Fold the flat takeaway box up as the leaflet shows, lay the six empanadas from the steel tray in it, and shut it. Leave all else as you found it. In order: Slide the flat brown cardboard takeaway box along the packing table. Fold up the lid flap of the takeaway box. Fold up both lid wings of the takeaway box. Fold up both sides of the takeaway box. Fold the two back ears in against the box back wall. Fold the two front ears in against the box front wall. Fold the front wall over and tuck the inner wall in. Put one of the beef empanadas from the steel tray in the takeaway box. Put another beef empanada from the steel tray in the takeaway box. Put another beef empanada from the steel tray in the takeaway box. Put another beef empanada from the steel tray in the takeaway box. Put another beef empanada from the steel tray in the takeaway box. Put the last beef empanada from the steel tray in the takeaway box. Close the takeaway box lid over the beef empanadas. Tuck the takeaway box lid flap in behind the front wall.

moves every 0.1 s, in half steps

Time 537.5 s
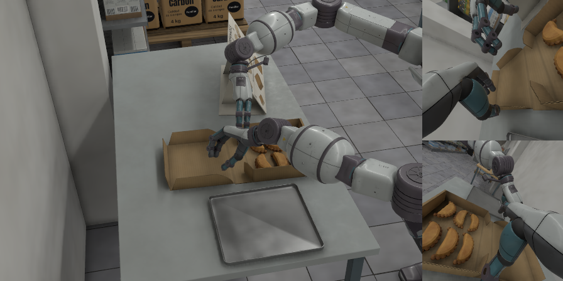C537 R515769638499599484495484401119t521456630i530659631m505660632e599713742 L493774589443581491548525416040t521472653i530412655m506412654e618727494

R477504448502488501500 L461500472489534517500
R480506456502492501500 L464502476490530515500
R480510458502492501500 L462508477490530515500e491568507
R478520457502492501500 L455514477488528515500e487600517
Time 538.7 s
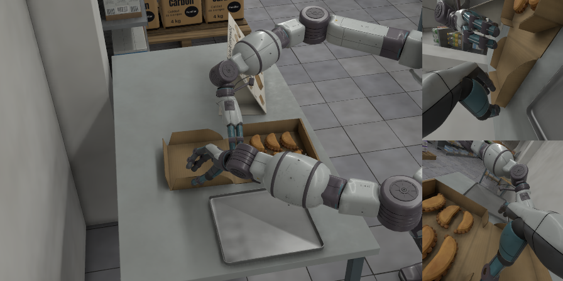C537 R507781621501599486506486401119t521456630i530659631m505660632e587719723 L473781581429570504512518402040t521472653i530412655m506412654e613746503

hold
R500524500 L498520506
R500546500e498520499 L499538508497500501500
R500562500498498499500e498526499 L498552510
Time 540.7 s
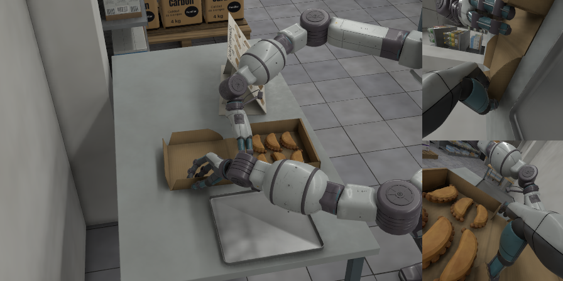C537 R515796621501599486507486401119t521456630i530660630m505660632e589724729 L472792583428569503512517402008t522457653i530432655m506426655e613752505

R504516500 L508464501494500498500t499496500
R502512501t501500500 L514444503492500499500t499496500e499444485
L519438507492500499500t500496500
Rt502500501 L525434507492500499500t500499500m500501500
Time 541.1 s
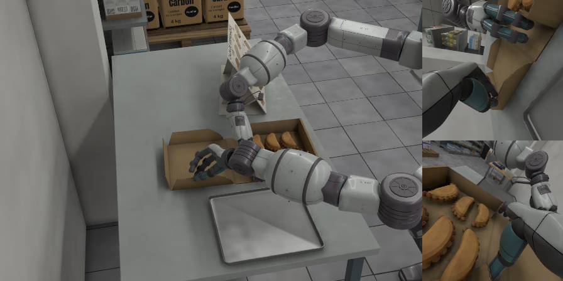C537 R515797621501599488507488401119t520455629i530660630m505660632e589724728 L475782583428570500512512402004t521453653i530431654m506426655e613742502

L529436509493500497500t501497498i500503499m500503499
R501506503494500500500t503501501 L535440509493500497500t500499500i500500501m500502500e512438481
R501506503491500501500 L540444509490500498500t500497501i500503501m500504500
R501504503489502500500 L543444510491500501500t500499501i500503500m500504500
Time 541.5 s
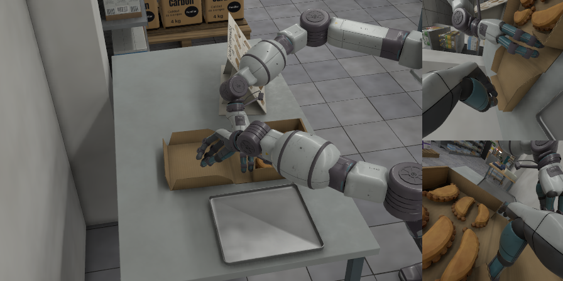C537 R515797621501599487507487401119t521455629i530660631m505660632e589724728 L482769585429570495513506401000t522451653i530432655m506428655e615730498

R501504503490502498500 L547450511495500502500t500498500m500505500
R501504503490500498500t503501501 L550454508497500503500m500505500
R503504503490500498500i501501500 L553460507497500503500t500497499m500499500
R503504503490502498500t504501501 L555464508498500506500t500495498i500504499m500499499e529468468
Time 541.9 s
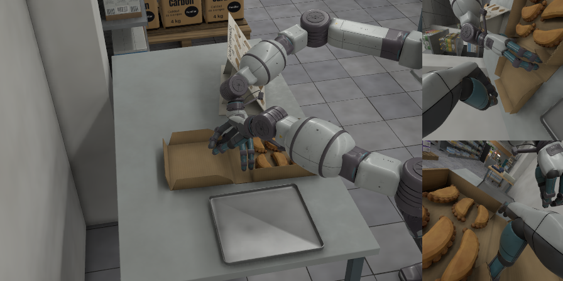C537 R515796622501599483507483402119t520455629i530660630m505660632e590726730 L493759586427568493513503401000t521450653i530434655m506434654e620722492

R502504501490502498500 L550472508500500506500t500495499e528474470
R502506501 L539480504500500506500i500504499e521482478
L523490502
Rt505502501 L510494502
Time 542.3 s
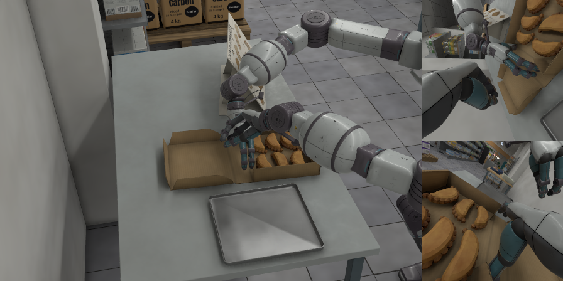C537 R516796622501598482507482402119t520455629i530660631m505660632e590727731 L501754587424564492513503401000t521449653i530434655m506432654e625718487

Ri500500499
hold
Ri500499500
Rt505502501
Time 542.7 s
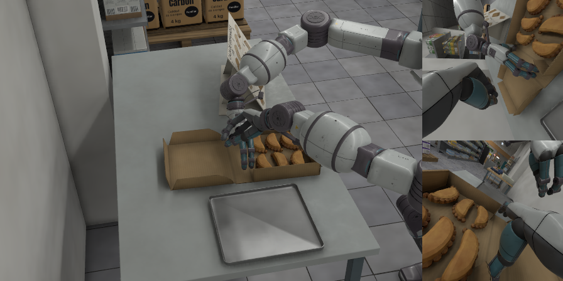C537 R516796622501598482507482402119t521455630i530660630m505660632e590726731 L502753588424564492513503401000t521449653i530434655m506432654e625718487

L490508498i500503499
L472526496503500499500t500500499i500500499m500499500
L453544493508500497500t500503500i500498500m500499501
R500508500 L446552490508500497500t500508500i500493500m500496501
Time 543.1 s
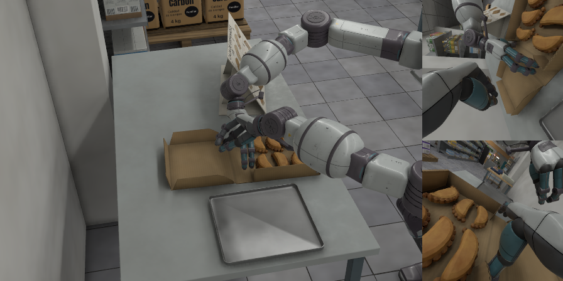C537 R516796622501598482507482402119t522456630i530659630m505660632e590727731 L496759587425566495513506401000t521450653i530432655m506431654e623722489

Rt504501501 L447552488508500497500t500504500i500498500m500499501e479536522
L448548491508500497500t500505500i500496500m500496500
L448546491507500498500t500502500i500499500m500499500
L448550491507502498500t500505500i500495500m500495500
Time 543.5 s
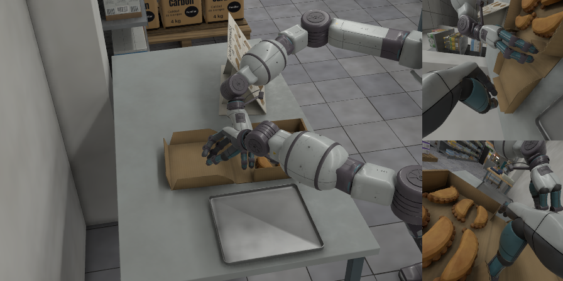C537 R516795622501598482507482402119t522455630i530659630m505660632e590726731 L485770585427568498512511401008t521456653i530428655m506428654e618731494

Ri500501500 L448550491509500499500t500502500i500498500m500498500
Rt503501501 L448550491510500497500t500504500i500496500m500496500
L452548492507500498500t501502500i500499500m500499500
L463548497504500500500t501505500i500495500m500496500e485536528
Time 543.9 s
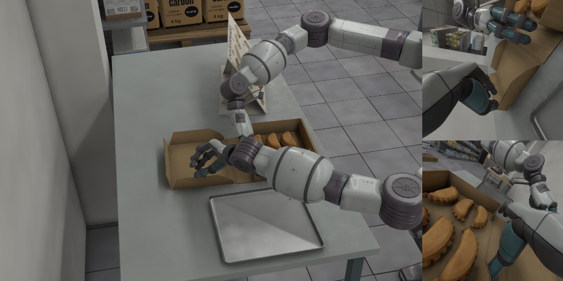C537 R516796622501598482507482402119t522455630i530660630m505660632e590726731 L475780583428570503512517402015t521460653i530425655m506424655e613743502

L477548500t500507500i500493500m500493500
Rt502502501 L489548502t500510500i500490500m500490500
L497546503500500500500t500501500i500499500m500499500
L500542504t500501500i500499500m500499500
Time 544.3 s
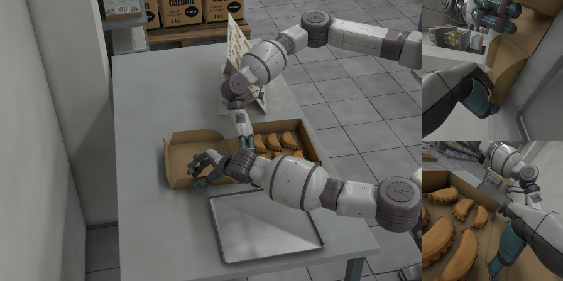C537 R516796622501598482507482402119t522455630i530660630m505660632e590727731 L473790584429570503512517402029t521467653i530418655m506418655e612749505

Ri501499500 L499530504t500503500i500497500m500497500
Rt502502501 Lt500505500i500495500m500495500
Lm500496500
Lt500498500i500502500m500502500
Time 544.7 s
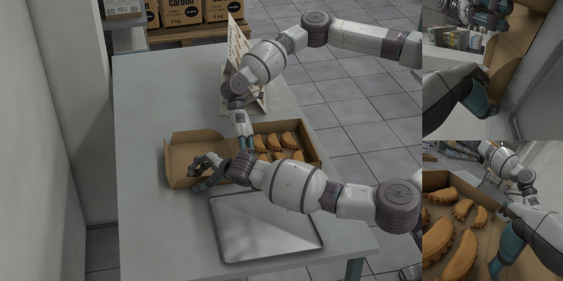C537 R516796622501598482507482402119t522455630i530659630m505660632e590726731 L473793584428570503512517402037t521470653i530414655m506414655e612752506

Lt500495500m500502500
Lt500498500i500501500m500501500
Rt502501501i500501500 Lt500499500i500501500m500501500
Li500502500
Lt500496500i500505500m500505500
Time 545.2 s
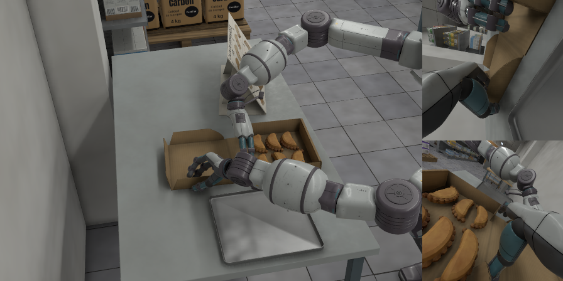C537 R516796622501598482507482402119t521455630i530660630m505660632e590726731 L473793584428570503512517402031t521467653i530417655m506416655e612752506

Lt500497499i500502499m500501499
Lt500499500i500501500m500501500
Rt502502501 Lt500498500i500502500m500503500
Lt500497500i500504500
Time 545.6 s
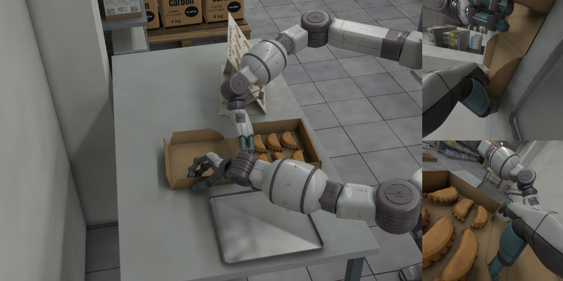C537 R516796622501598481507481402119t521455630i530660631m505660632e590727731 L473793584428570503512517402024t522464653i530420655m506420654e612752506

Lt500496500i500505500m500505500
Lt500499500i500501500m500501500
Lt500495499i500503499m500501499
Lt500499500i500501500m500501500
Lt500499500i500501500m500501500
Ri500499500 Lt500496499i500503499m500502500
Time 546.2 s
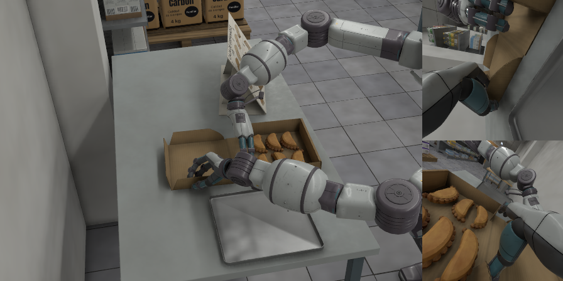C537 R516796622501598482507482402119t521456630i530660631m505660632e590726731 L473793584428570503512517402016t522460653i530425654m506423654e612752506

Lt500500501i500501500m500501500
Lt500497501i500503501m500504501
Ri501500499 Lt500502501i500497501m500499501
Lt500496499i500502500m500502500
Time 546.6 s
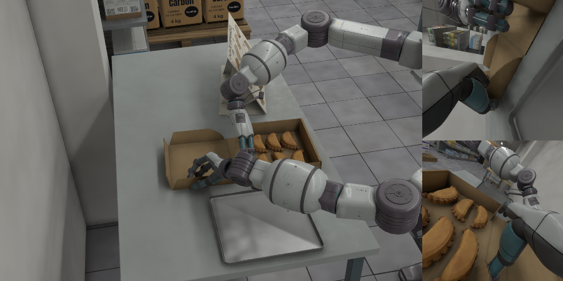C537 R516796622501598482507481402119t521456630i530659630m505660632e590726731 L473793584428570503512517402013t522458653i530426655m506425655e612752506

Lt500497500i500503500m500503500
Ri500501500 Lt500495500i500505500m500506500
Li500505500m500506500
Lt500501500i500506500m500506500
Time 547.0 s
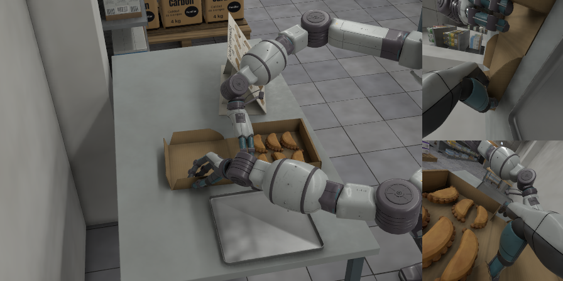C537 R516796622501598482507482402119t521456630i530660630m505660632e590726731 L473793584428570503512517402004t522455654i530430655m506430655e612752506

Lt500501500i500506500m500505500
Lt500496499i500502499m500501499
Lt501490497i500503497m500501498
Rt502501501 Lt501485496i499505497m500502498
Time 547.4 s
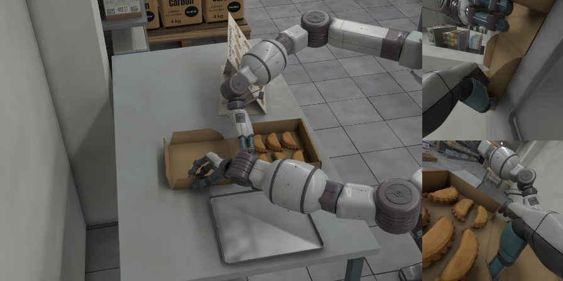C537 R516796622501598482507482402119t521456630i530660630m505660632e590726731 L473793584428570503512517402000t522453653i530434654m506433654e612752506

Ri500501501 Lt501487496m500503498
Lm500504498
Li500507498
Ri501499500
Li500506497
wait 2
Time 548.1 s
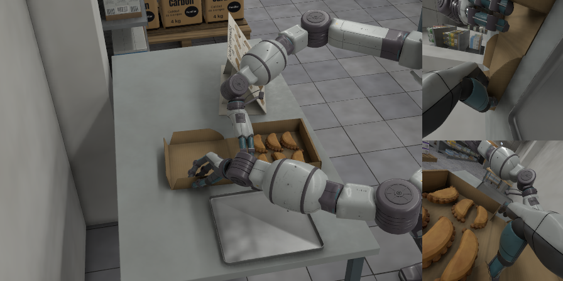C537 R516796622501598481507481402119t521455630i530660631m505660632e590727731 L473793584428570503512517402000t521452653i530434654m505432654e612752506

L506478502498500499500
Rt502502502 L514454503494500500500e502452484
L518440503492500499500e503438482
Rt501503502 L522442504493500497500e504444484
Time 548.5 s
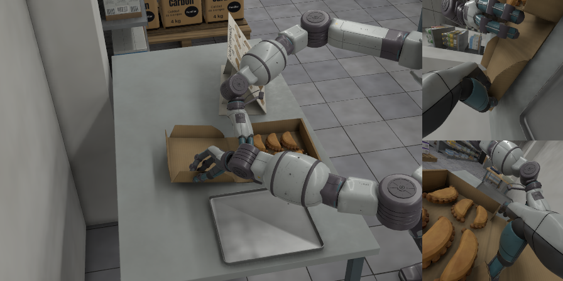C537 R516796622501598482507482402119t522455629i530660631m505660632e590726731 L475785584428570501512513402000t521452653i529434653m505433654e612744503

L522444504494500498500e506450483
L524446505494500498500
L528448504493500497500
Ri500500499 L532448506493500497500
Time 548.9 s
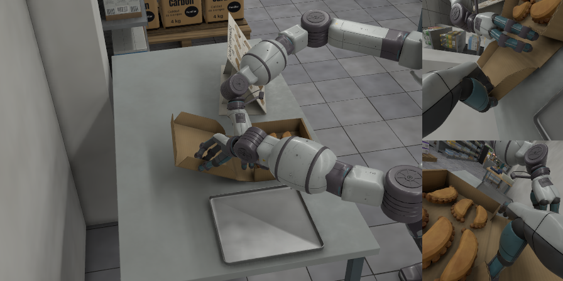C537 R516796622501598482507482402119t522455630i530660631m505660632e590726731 L480774585429570497512509401000t521452653i529434653m505433654e614734500

L536450505493500497500
Rt500503502 L538452506494500498500e516452480
L540456507496500500500e519456477
Ri500500501 L543460506497500503500e523462474
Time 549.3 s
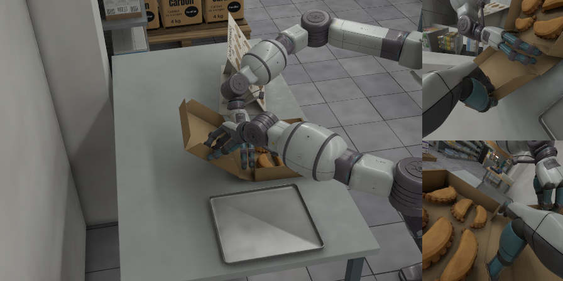C537 R516795622501598482506482402119t522455630i530660630m505660632e590726731 L488764586429570494512504401000t521452653i529434654m505433654e617725496

L547464507499500504500e526470471
L549468506499500504500e528470470
Rt499502502 L547474507499500504500
L540478507500500504500
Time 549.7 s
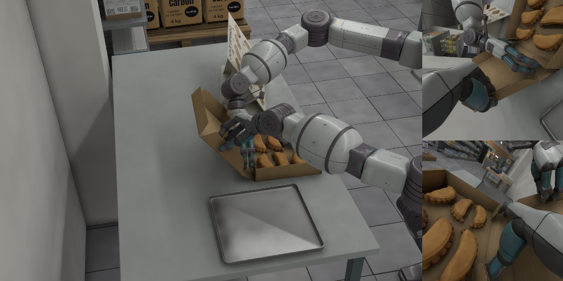C537 R516795622501598482506482402119t523455630i530660631m505660632e590726731 L498756587426567493512503401000t521452653i529434654m505433654e623718490

Rt498503502 L528486504501500503500
L516494502499500502500
Rt497503502i500500499 L506498500
hold
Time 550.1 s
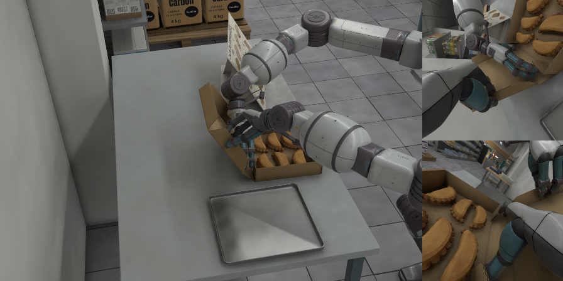C537 R516795622501598481506481402119t523455630i530659631m506660631e590726731 L502754588424565493512503401000t521452653i529434654m505433654e625717487

Rt497503502i500501499
hold
R497504501 Lt502485495i500508497m501504499
R504472501500498500500t497503502 Lt503475490i500514494m501507497
R510436502508496501500t498503502i500498502m499499502e506452502 L502502501501498498500t504471487i499517492m501508496
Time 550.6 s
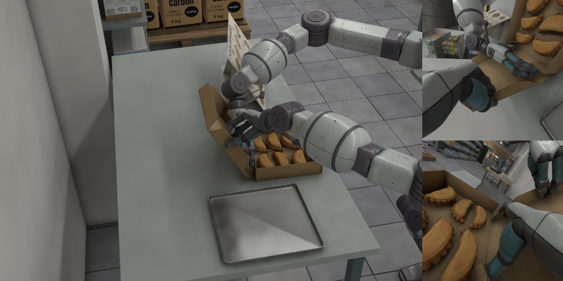C537 R516794622501598482506482402119t521457631i530660630m506660631e591725732 L502754588424565493512503401000t521452653i530434654m506433654e625717487

R523418502511496500500t500502501m500499501e506434500 Lt504471487i499518492m501509496
R538426502513498501500t502502501m500498501 L504496500500498500500
R557456502508498501500t502503502i500496504m500495504
R573482504506496500500t501503502i500498501m500498501
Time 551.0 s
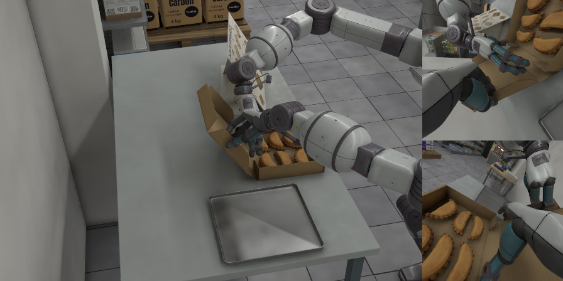C537 R524779622500600490508490401119t521460633i530658632m506658633e593713734 L502754588425565492513503401000t522451652i530434654m507433654e625717487

R581496505504496500500t501509506i500493504m500496502e527480536
R582492503504496500500t500501502i500498502m500499502e527474531
R585492502504496500500t500501504i500496505m500495505e525478529
R587494503504496500500t500501504i500494507m500493508e525484529
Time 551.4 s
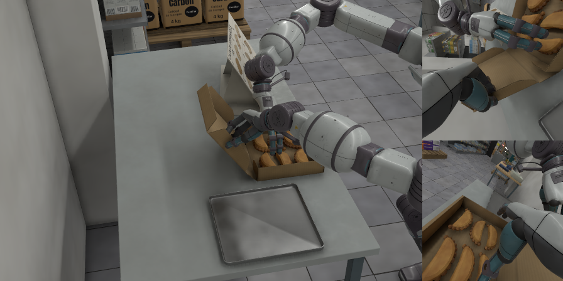C537 R541779623500600494511494401119t521464637i530653636m506654637e599709742 L502754588425566492513503401000t522451652i530434654m507433654e625717487

R584494504504496500500t500507505i500491508m500490508e527482530
R582496503503496497500t500510506i500490508m500490508e526482527
R584494504503496497500t500509505i500494504m500495504
R582494503504496500500i500494504m500495504
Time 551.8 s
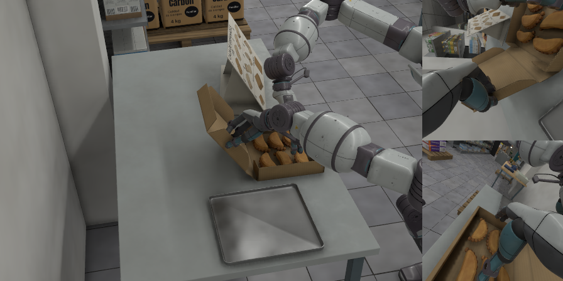C537 R559778624500600497513497401119t521473644i530642646m506643647e605705748 L502754588425566492513503401000t522451652i530434654m507433654e625717487

R580494503504496500500t500503502i500494504m500495504
R572496502504496500500t500502501m500494503
R555498502t500505503i500494503m500494503
R533498502501498498500t500502501m500497501
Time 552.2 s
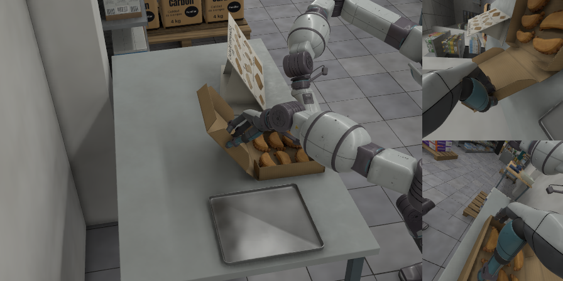C537 R573777625499600500515500401119t521478647i530636650m506637650e609704752 L502754588425566492513504401000t522451652i530434654m507433654e625717487

R515498501501498498500t500510502i500490503m500494501
Rt500499500i500499501m500499501 L500500500499500502500
R501500498t500501501
Rt500505501i500499500m500499500
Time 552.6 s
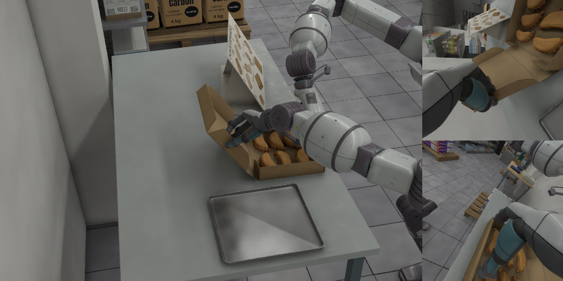C537 R575777625500600500516500401119t521481649i530633652m506634652e610704752 L502754588424565492513503401000t522451652i530434654m507433654e625717487

Rt500499500i500501499m500500501
Rt500501500i500499500m500499500
Rt500507502i500495502m500497501
R502500501t500515504i500490504m500495501
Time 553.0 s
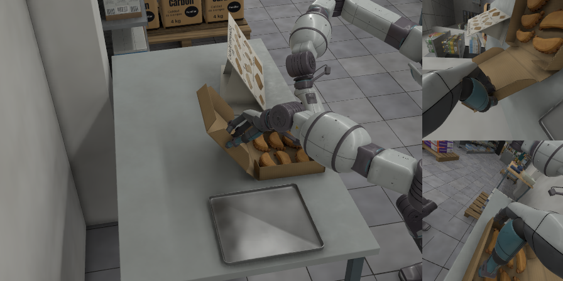C537 R575777625500600500516500401119t521485650i529630652m506633652e610704752 L502754588424565492514503401000t522451652i530434654m507433654e625717487

R511506506500498500500t500511503i500493503
R521516512t500492499i500506498m500502500
R519528512500498500500t500487497i500510497m500505499
R509534505
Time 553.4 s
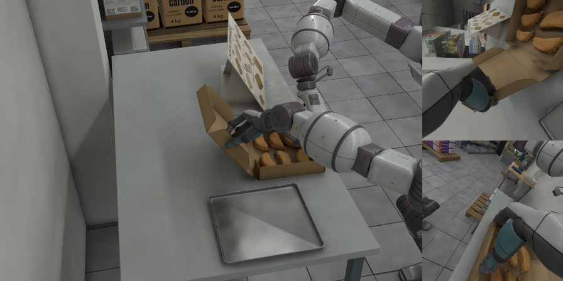C537 R578780626500600500517500402119t521486651i530631653m506632653e611706754 L502754588424565492513503401000t522451652i530434654m507433654e625717487

R499526502
R499520502
Rt500499500
hold
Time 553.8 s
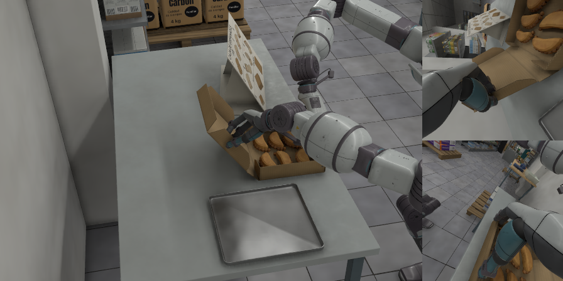C537 R579781626499600503517503402119t521482650i530634652m506634652e610706753 L503754588424565492513504401000t522451652i530434654m507433654e625717487

hold
Ri500499499
Rt501499499 L509498504t503475490i499513495m500508496
L536490507499496504500t502480492i499510496m500506497e516488485
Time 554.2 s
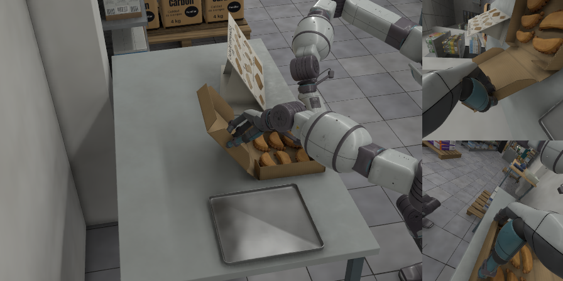C537 R579781626499600503517503402119t521482650i530634651m506635652e610706753 L503754588424565492513504401000t522451652i530434654m507433654e625717487

Rt501500500 L560482512498496506500t502483494i499508497m500505498e526484476
Rt501502501i500501499m500499500e505516510 L570478514499496508500t502485495i499507498e530488471
Rt500507502i500499500m500498500 L572484514500498506500t502487495m500504498
Rt501512504i500496502m500496501 L572490513500498506500t502487496m500504499
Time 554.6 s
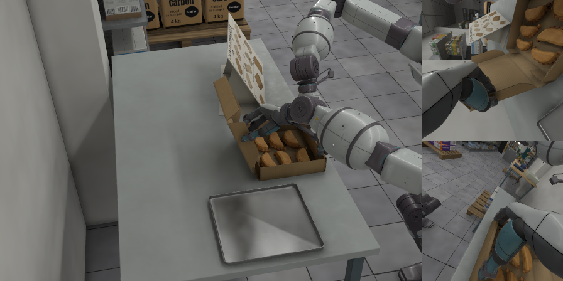C537 R579782626499600503518503402119t521481649i530634650m506634652e610706753 L517750590421560489516504401000t522451653i529433654m506433654e631715481

Rt501514504i499495502m500496501 L572498513499500508500t502488496i500507497m500503499
Ri499495502 L572506513498500510500t502489496i500506497
Rt501511503 L572512513498500512500
Rt501509503i499499501 L572518514497500514500t502490497i500506498e524532477
